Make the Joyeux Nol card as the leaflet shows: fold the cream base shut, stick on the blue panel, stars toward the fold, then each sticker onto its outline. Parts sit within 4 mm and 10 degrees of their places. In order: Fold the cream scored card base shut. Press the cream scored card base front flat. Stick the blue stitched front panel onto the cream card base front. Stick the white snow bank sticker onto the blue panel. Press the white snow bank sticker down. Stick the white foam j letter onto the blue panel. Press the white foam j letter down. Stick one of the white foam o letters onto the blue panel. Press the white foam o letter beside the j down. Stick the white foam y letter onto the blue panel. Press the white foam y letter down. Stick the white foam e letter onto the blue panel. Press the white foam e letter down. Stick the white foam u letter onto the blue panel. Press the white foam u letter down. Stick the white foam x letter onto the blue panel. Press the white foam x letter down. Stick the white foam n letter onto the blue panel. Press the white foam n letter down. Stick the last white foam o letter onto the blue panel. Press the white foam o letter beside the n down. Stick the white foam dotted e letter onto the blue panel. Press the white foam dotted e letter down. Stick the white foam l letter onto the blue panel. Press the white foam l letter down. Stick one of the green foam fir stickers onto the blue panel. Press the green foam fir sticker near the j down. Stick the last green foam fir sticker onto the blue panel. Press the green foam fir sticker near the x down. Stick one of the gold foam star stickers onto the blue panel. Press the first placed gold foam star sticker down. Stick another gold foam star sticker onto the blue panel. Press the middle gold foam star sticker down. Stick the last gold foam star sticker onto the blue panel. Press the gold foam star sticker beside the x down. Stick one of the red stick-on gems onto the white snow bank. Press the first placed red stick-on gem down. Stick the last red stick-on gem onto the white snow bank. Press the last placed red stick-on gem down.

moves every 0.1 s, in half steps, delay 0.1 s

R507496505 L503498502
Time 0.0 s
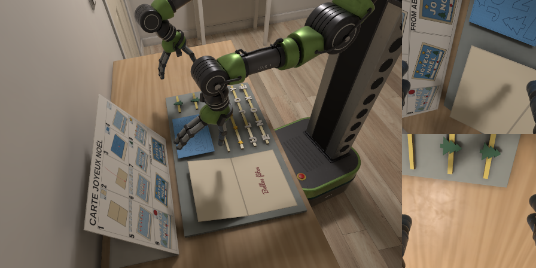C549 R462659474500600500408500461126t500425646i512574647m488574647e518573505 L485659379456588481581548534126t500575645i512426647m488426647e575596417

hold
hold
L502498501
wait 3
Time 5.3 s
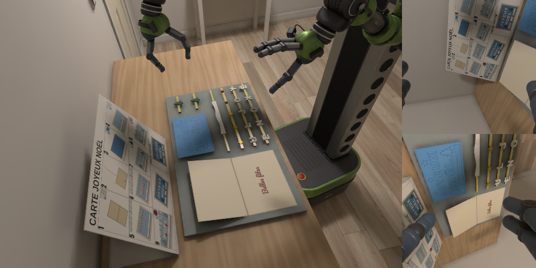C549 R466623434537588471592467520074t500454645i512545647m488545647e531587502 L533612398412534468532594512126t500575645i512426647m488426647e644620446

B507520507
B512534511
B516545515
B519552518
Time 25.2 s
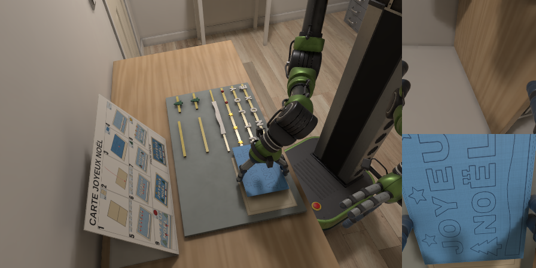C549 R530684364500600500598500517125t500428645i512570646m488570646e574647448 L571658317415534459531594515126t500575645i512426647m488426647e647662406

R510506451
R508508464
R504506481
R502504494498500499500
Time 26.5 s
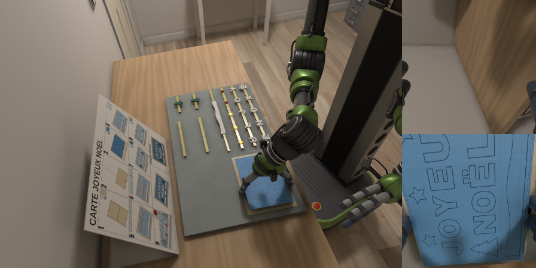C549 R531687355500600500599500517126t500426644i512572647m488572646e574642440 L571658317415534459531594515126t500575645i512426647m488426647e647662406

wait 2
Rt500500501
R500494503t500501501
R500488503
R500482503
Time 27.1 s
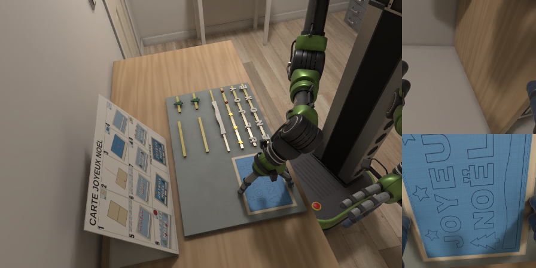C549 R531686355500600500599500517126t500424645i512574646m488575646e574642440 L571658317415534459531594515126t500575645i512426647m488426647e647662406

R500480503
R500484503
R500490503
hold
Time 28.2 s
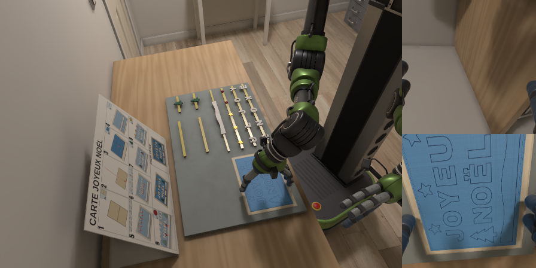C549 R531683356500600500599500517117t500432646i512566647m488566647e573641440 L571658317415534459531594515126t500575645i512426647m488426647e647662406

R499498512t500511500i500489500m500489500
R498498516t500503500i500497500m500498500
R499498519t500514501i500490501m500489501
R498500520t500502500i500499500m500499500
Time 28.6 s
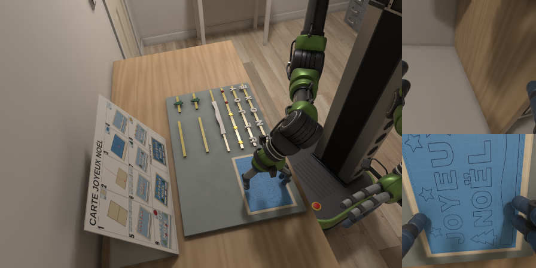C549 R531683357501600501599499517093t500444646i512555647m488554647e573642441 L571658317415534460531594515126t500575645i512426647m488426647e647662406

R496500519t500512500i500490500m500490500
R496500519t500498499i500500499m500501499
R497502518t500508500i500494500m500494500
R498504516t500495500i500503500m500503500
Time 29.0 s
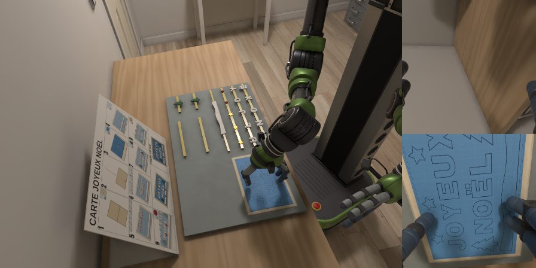C549 R530683360501600500599499517078t500453646i512548647m488548647e573644444 L571658317415534460531594515126t500575645i512426647m488426647e647662406

R501506513t500496500
R500508510
R500512507
R499514504
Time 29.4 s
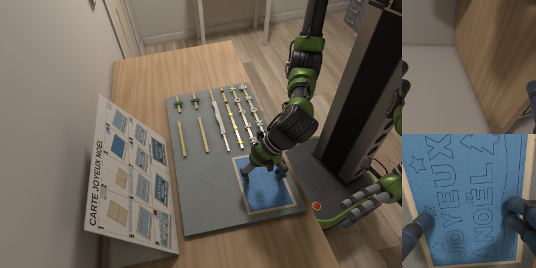C549 R530685362501600500599499517084t500449646i512550647m488550647e574645445 L571658317415534460531594515126t500575645i512426647m488426647e647662406

R500514503
hold
hold
Rt500499499
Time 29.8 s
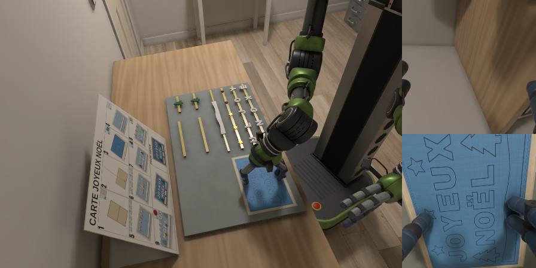C549 R530686362501600500599499516085t500449646i512551647m488550647e574645446 L571658317415534459531594515126t500575645i512426647m488426647e647662406

Ri500501499m500501499
R502508504
R502502504t500508498i500492499m500492499
R502494504t500514491i500487492m500487492
R499480509t500514490i500487491m500486491
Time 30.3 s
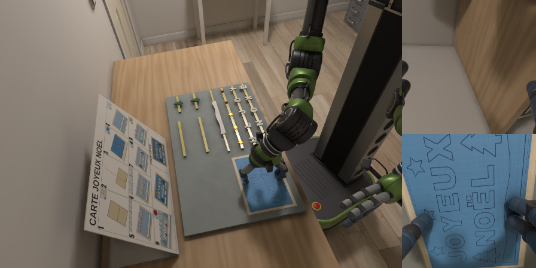C549 R530686362501600500599499516084t500449644i512550646m488550646e574645446 L571658317415534460531594515126t500575645i512426647m488426647e647662406

R493464520t500514487i500486486m500486486
R484460540t500512491i500488490m500489490
R474468565t500511495i500489494m500490494
R462478584t500509498i500490498m500491498
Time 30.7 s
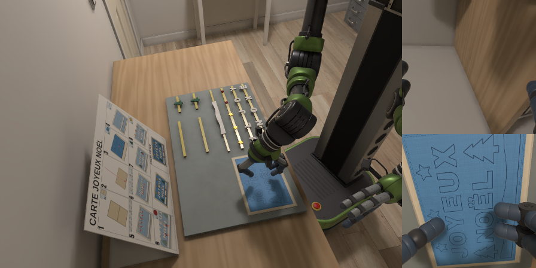C549 R529682365501600500599499517045t500469631i512531632m488531632e573646447 L571658317415534460531594515126t500575645i512426647m488426647e647662406

R457486595t500508500i500491500m500491500
R455490598499498502500t500508496i500494498m500494498
R458494597t500503500i500498500m500498500
R458498597500498503500t500502499i500498499m500498499
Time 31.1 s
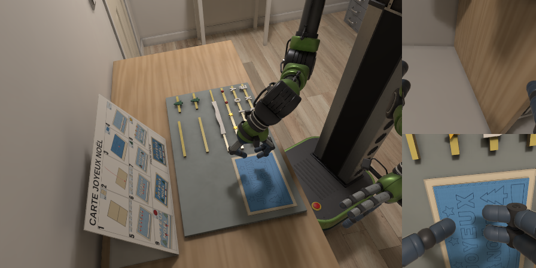C549 R522679381501600500599499517024t500479629i512520630m488521630e573652457 L571658317415534460531594515126t500575645i512426647m488426647e647662406

R458500597500500503500t500508497i500493498m500493498
R458502597500500503500t500500501i500499500m500500501
R458502597500500503500t500507497i500495498m500495498
R458504597500498503500t500498503i500500502m500500502
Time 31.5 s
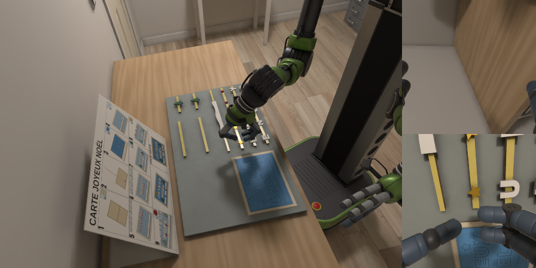C549 R514679398499600500598501518015t500485627i512516629m488517629e574656469 L571658317415534460531594515126t500575645i512426647m488426647e647662406

R456508596t500503499i500497500m500497499
R456510596t500497503i500501502m500501502
R458514597500500503500
R461516590m500501501
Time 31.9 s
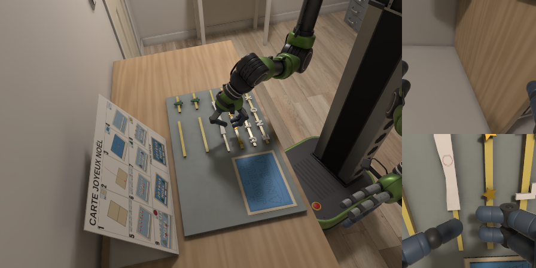C549 R506680415498600499598502519013t500485628i512515630m488516630e576659478 L571658317415534460531594515126t500575645i512426647m488426647e647662406

R466518579
R473518562t500499500
R482518546
R489512529
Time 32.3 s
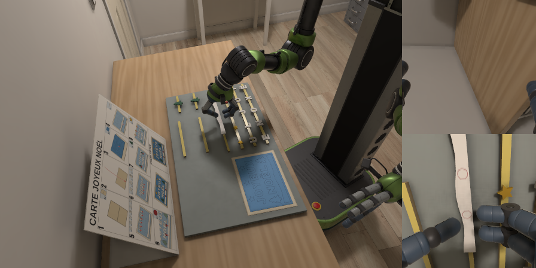C549 R500683429498600499598503519016t500483630i512516631m488517631e578661485 L571658317415534460531594515126t500575645i512426647m488426647e647662406

R494506515
R498502506
hold
hold
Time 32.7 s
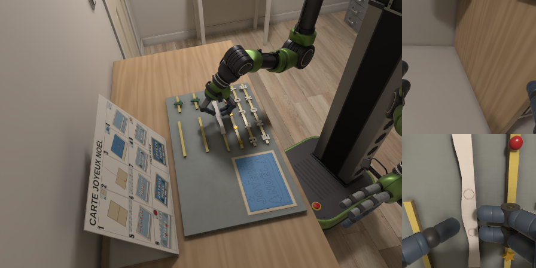C549 R498685433497600500598503519017t500482630i512516631m488517631e579661487 L571658317415534459531594515126t500575645i512426647m488426647e647662406

R503508502
R504516501
R504520501
R502516501
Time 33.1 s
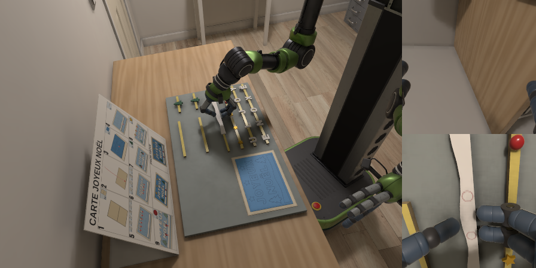C549 R499687433497600500598503519017t500482630i512516631m488517631e580661487 L571658317415534459531594515126t500575645i512426647m488426647e647662406

hold
hold
R502500501
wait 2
Rt500505500i500495500m500495500
hold
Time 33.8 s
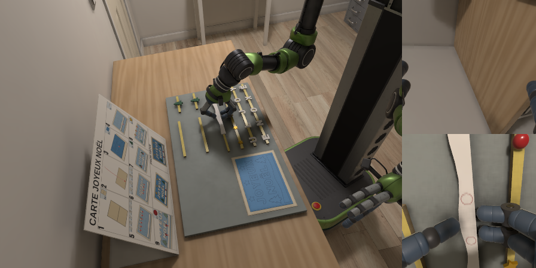C549 R499688432497600500598503519017t500482630i512516631m488517631e580661488 L571658317415534459531594515126t500575645i512426647m488426647e647662406

Rt500505500i500495500m500495500
Rt500501499i500500499m500500499
Rt500502498i500499499m500499499
hold
Rt500503499i500498499m500498499
hold
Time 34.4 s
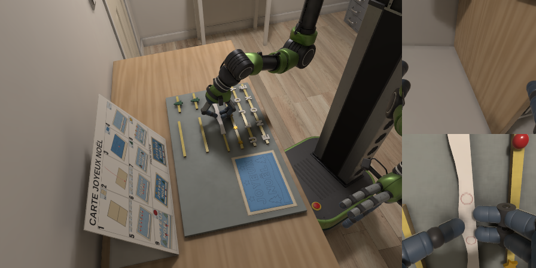C549 R499688432497600500598503518008t500487629i512513630m488512630e580661488 L571658317415534459531594515126t500575645i512426647m488426647e647662406

R502496501
R502490501t500502499
R504482498
R507472490
R517468476
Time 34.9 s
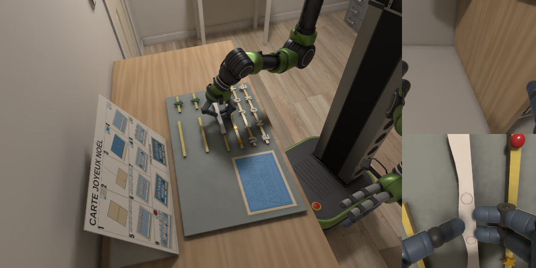C549 R499687432497600500598503518008t500487629i512513630m488513630e580661488 L571658317415534459531594515126t500575645i512426647m488426647e647662406

R531474456
R546482435
R558488416500502500500
R565490406
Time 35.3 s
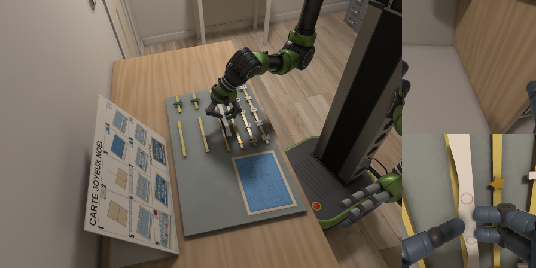C549 R504682424497600500598503518008t500487629i512513630m488513630e579661485 L571658317415534459531594515126t500575645i512426647m488426647e647662406

R568494401
R568496401
R568498401
R568500401500502497500
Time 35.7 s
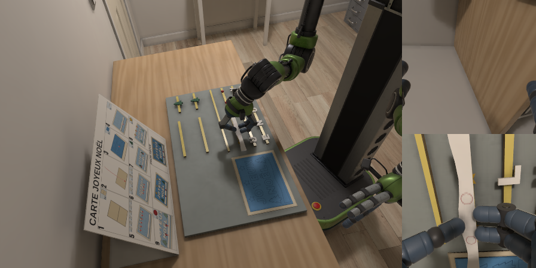C549 R516682406497600500598503518008t500487629i512513630m488512630e578659477 L571658317415534459531594515126t500575645i512426647m488426647e647662406

R568502401
R568504401
R568506401
R566508404
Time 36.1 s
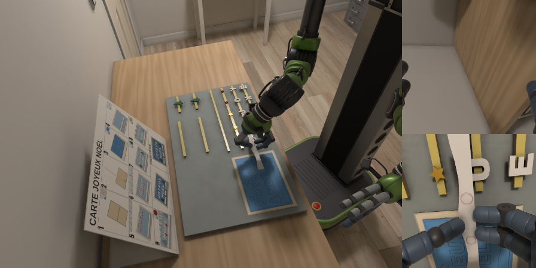C549 R527682387498600500599502517008t500487629i512513630m488512630e578656467 L571658317415534459531594515126t500575645i512426647m488426647e647662406

R564512410
R556512422
R546514435
R536512450
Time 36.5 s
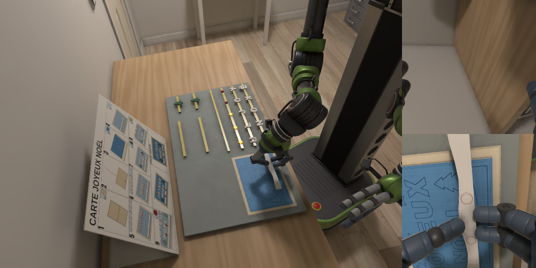C549 R538685372498600501599502517008t500487629i512513630m488512630e579652456 L571658317415534459531594515126t500575645i512426647m488426647e647662406

R526512464
R516508477
R509506491
R504500498497500500500
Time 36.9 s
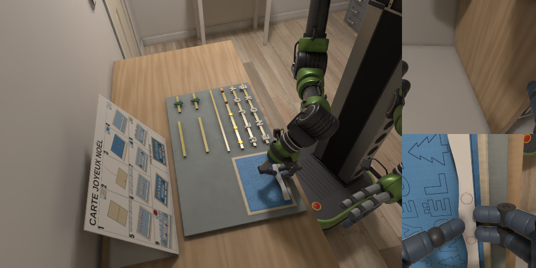C549 R542687365498600500599502517008t500487629i512513630m488512630e580649450 L571658317415534459531594515126t500575645i512426647m488426647e647662406

hold
hold
R500502503
R500506503
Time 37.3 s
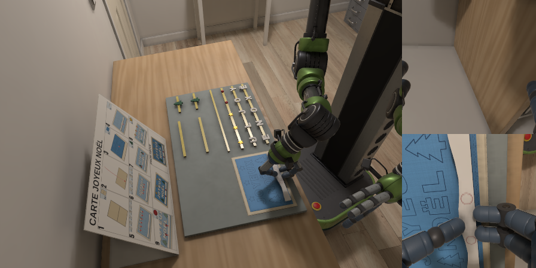C549 R542687365498600499599502517008t500487629i512513630m488512630e580649450 L571658317415534459531594515126t500575645i512426647m488426647e647662406

R502510504
R502510504
hold
R500502503
